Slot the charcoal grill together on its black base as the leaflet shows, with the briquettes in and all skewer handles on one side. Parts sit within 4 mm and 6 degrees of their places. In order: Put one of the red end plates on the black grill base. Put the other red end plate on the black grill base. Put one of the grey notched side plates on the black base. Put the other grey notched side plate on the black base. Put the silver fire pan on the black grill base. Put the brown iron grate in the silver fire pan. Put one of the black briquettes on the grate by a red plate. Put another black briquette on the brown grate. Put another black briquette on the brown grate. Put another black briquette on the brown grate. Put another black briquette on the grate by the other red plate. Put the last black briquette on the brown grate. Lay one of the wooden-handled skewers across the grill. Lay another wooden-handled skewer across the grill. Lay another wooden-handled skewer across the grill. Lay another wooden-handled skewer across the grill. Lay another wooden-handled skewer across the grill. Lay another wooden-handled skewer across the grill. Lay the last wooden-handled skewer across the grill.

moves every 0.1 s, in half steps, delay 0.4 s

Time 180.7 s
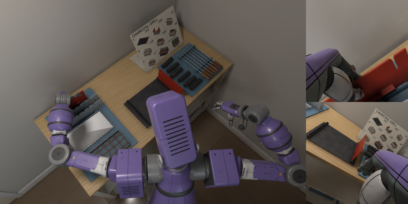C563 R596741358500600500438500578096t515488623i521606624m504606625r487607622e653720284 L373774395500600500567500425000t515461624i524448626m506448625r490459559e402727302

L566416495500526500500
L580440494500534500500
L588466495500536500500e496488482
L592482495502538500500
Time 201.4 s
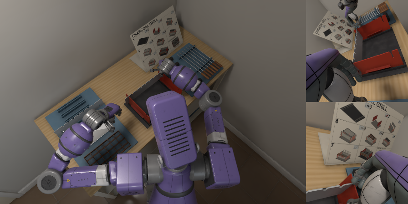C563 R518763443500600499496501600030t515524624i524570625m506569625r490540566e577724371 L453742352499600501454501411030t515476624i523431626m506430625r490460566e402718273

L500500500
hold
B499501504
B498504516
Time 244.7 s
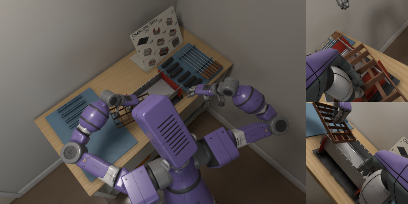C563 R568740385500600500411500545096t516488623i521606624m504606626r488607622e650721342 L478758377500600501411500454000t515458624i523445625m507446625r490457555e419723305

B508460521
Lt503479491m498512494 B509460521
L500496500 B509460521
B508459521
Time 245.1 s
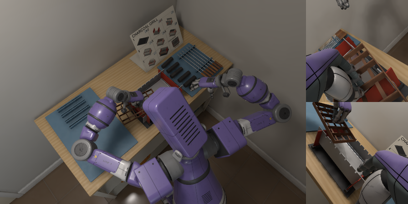C563 R574740396500600500408500540096t516488623i521606624m504606626r488607622e659721359 L484758383500600501414500449000t515458624i523445625m507446625r490457555e430723308

B508460520
B508459521
B508461520
B508462520
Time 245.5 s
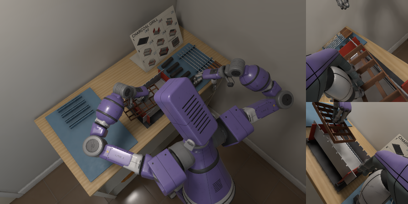C563 R580741409500600500406500534096t516488623i521606624m504606626r488607622e667721377 L491758391500600500417500444000t516459624i523445625m507447625r490457555e442723313

B507464518
B507465518
B506467517
B506470516
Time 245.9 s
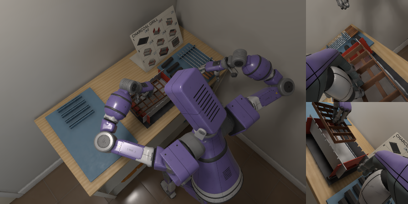C563 R585741422500600500404500529096t516488623i521606624m504606626r488607622e674721395 L498758399500600500421500439000t516459624i523446625m507447625r490457555e453723318

B506472514
B505474513
B504477512
B504481510
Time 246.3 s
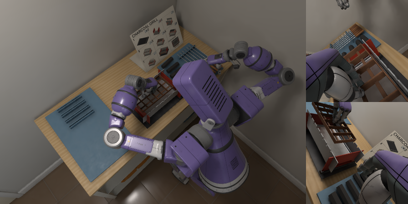C563 R589741433500600500403500524096t516488623i521606624m504606626r488607622e679721410 L503758406500600500424500435000t516459624i523446625m507447625r490457555e462723322

B504484508
B503487507
B502490505
Lt501479491i499511496m498511494 B501494503
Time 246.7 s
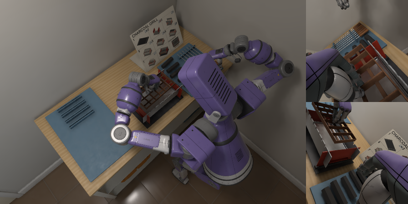C563 R592741441500600500402500521096t516488623i521606624m504606626r488607622e682721421 L506758410500600500426500433000t516459624i523445625m507447625r490457555e468723326

hold
hold
Li497509496m500509495
hold
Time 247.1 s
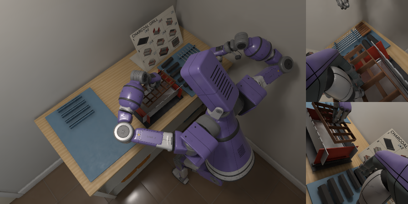C563 R592741445500600500402500519096t516488623i521606624m504606626r488607622e683721427 L508758413500600500427500432000t516459624i524445625m506447625r490457555e471723328

hold
L498510498502502498500
L493528495505502493500
L493552493505502493500i498511496
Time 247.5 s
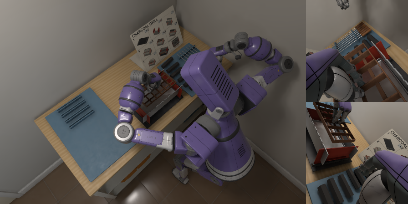C563 R592741445500600500402500519096t516488623i521606624m504606626r488607622e683721426 L507758413500600500427500432000t515459624i524446625m505446625r490457555e471723328

L495564494504502496500
L498572498
L500570500e503530494
L502558500e504524496
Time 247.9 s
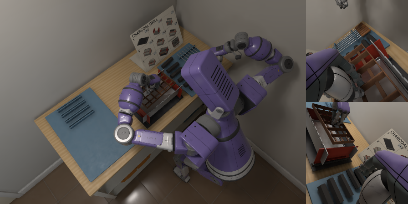C563 R592741445500600500402500519096t516488623i521606624m504606626r488607622e683721427 L506764412503600503426504432000t515459624i524446625m505446625r490457555e471727325

L500542500e502516496
L500530500e502512498
L500520500e502510498
L502508500e500504498
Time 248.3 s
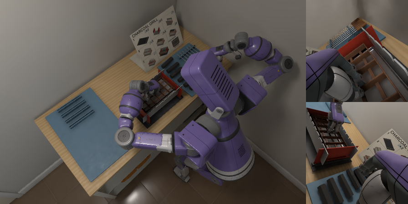C563 R592741445500600500402500519096t516488623i521606624m504606626r488607622e683721426 L506779412504600503426505433000t515459624i525446625m505446625r490457555e472734324

Le500500498
L500500498500500500500
hold
hold
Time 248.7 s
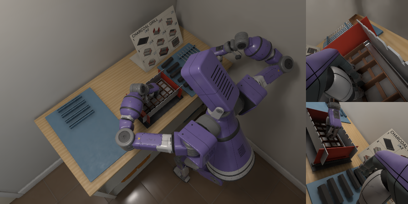C563 R592741445500600500402500519096t516488623i521606624m504606626r488607622e683721427 L506784412504600504426505433000t515459624i525446625m505446625r490457555e472736324

Rr500498500
Ri501500500m501500500r500479500
Ri502500500m502500499r500451488
Rr502438458
Rr503459449
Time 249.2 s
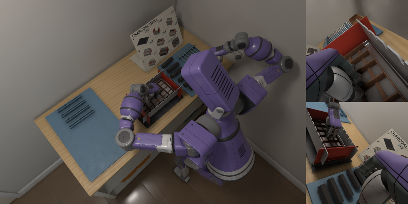C563 R592741445500600500402500519096t516488623i521606624m504606626r488607622e683721426 L506784412504600504426505433000t515459624i525446625m505446625r490457555e472736324

Rm501500500r502484462
Rr501498485
Rr500499493
R498502502t500503501i500494501m500496500r500500496 L500502500t501484494i497508497m500507497
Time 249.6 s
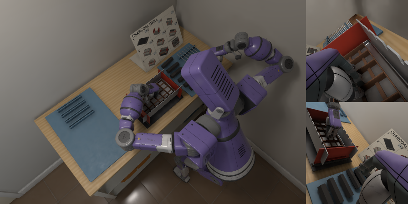C563 R592741445500600500402500519096t515487623i523606624m506606625r489541585e683721426 L506784412504600504426505433000t515459624i525446625m505446625r490457555e472736324

R485510510500504498500t500508501i500488501m500491500 Lt500494498i499503499m500503499
R470520521499508494500t500512501i500486500m500487500 L500500500t500501500i500499500m500499500
R449532535497512490500t499512500i500488500m500487500 Lt500501500i501499500m500499500
R435544549497514488500t499512500i500488500m500487500 L500496500t500502500i500498500m500498500
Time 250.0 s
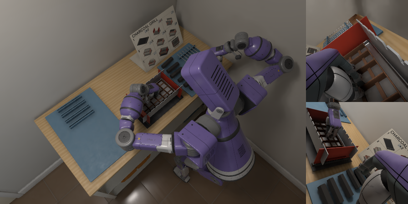C563 R592741445500600500402500519096t515488623i523604625m506605625r490540567e683721427 L506784412504600504426505433000t515459624i524446625m505446625r490457555e472736324

R423552556497516486500t500513500i500487500m500488500 L500480500t500502500i500498500m500498500
R419554556496518484500t500514500i500489500m500488500 L500458500t500506500i500495500m500494500r500501502
R419554556496520484500t500512500i500495500m500490500 L500428502t500511500i500490500m500489500r500501505
R421554558497520486500t500503500i500497500m500495500 L500408498500498500500t500512500i500489500m501490500r500501505e494456499
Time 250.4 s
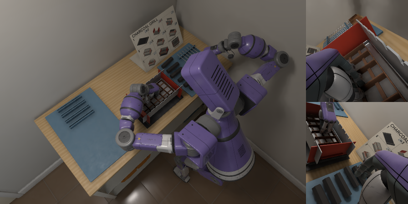C563 R583747452506600498404506526070t515503624i523587625m506589625r490540567e674719437 L506784412504600504426505433002t515461625i525444626m505444626r490457555e472736324

R420554560495520486500t500503500m500497500 L493404475500490500500t500508500m501493500r500501505e493450473
R420556560495520486500t500501500i500498500r500500499 L487414447500478500500i499497500r500501505e494454438
R419556558495518486500t500508499i500495499m500496499r500500498e397510534 L478436424498468500500r500501505e499464410
R421554556495518486500t500501500i501500500m500499500r500500499e398508524 L477456414498464500500
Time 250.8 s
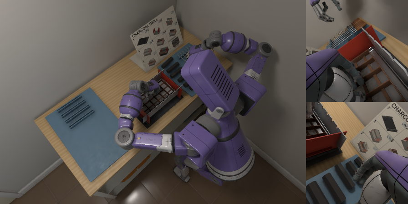C563 R567758463516598493409518538045t515517624i523577625m506576625r490540567e655721452 L506771412504600504426505433021t515471625i524435626m505435626r490458560e471731324

R422550560495518486500m500501500 L475464410498462500500
R421554558493518487500m500502501r500500501 L475470410498462500500
R423556558493518489500i500501500 L475476408496462500500
R429550553495518490500 L475474408496462500500
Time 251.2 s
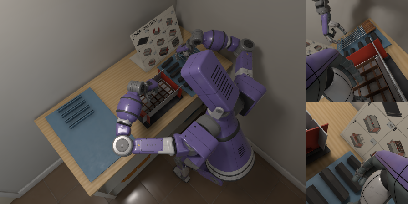C563 R551769476525596485418529549037t515521624i523573625m506574624r490540565e633724459 L502757398502600504442504419028t515474625i523432626m506432626r490460565e471722307

R442540544495514492500 L475472406496462500500
R459528532497510494500 L475474408498462500500
R480514518 L477474410498462500500
L477472410496462500500
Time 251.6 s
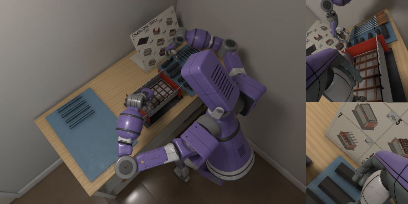C563 R536780487531592475428540557042t515518624i524575625m506576625r490540566e609728460 L497751379501600503466503406028t515475625i523432626m506432626r490460566e477720284

L477472412496464498500e565506427
L478476418498466498500e562512442
L479482432498472500500
L487486453498480500500
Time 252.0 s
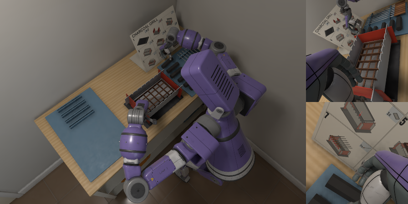C563 R530784491532591472431543559042t515518624i524575625m506576625r490540566e599729458 L491745359500600502494502400028t515475625i523432626m506432626r490460566e490719264

L493492475
hold
L498500500498500500500
hold
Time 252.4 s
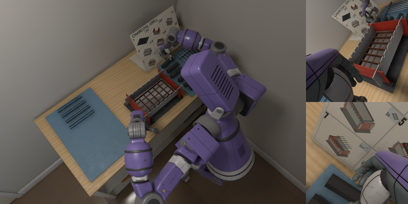C563 R530784491532591473431542559042t515518624i524575625m506576625r490540566e599729458 L487741345500600501515501401028t515475625i523432626m506432626r490460566e501721253

hold
R500512500e498498500
R500524500500502500500
R500538500
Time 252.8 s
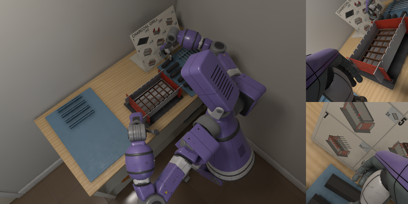C563 R530784491532591473431542559042t515518624i524575625m506576625r490540566e600729458 L487740344500600500516500401028t515475625i523432626m506432626r490460566e502721253

R500544500
R500540500
R500532500
R500518500
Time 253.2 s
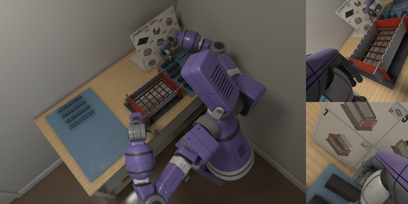C563 R530788491532591472432542560042t515518624i524575625m506576625r490540566e599730458 L487740344500600500516500401028t515475625i523432626m506432626r490460566e502721253

hold
hold
Rt500506500i500496501m500494500
Rt500511500i500490501m500489500
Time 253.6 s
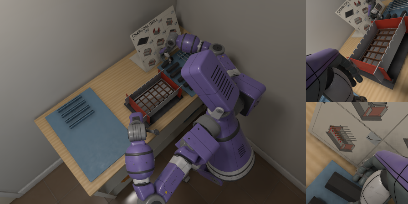C563 R530795491532591473432542560042t515518624i524575625m506575625r490540566e599733458 L487740344500600500516500401028t515475625i523432626m506432626r490460566e502721253

Rt500504499i500499500m500498499
Rt501508499i499497499m500497499r500500497
Rm500498499
Ri500497499r500500497
Rt500505499m500496499r500500497
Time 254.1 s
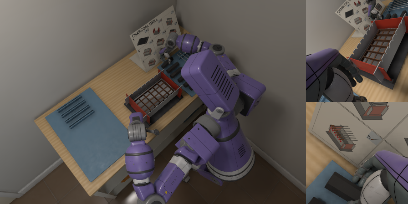C563 R530795491532591473432542560029t515525624i524569626m506568626r490540566e599734458 L487740344500600500516500401028t515475625i523432626m506432626r490460566e502721253

Ri500497500
Rr500500497
Rr500501497
hold
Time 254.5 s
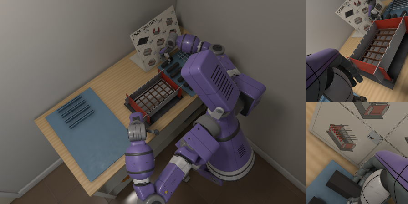C563 R530795491532591473432542560027t515527624i523569625m506569625r490540563e599734458 L487740344500600500516500401028t515475625i523432626m506432626r490460566e502721253

hold
R500480500t500506499r500501499
R500458500
R500428500
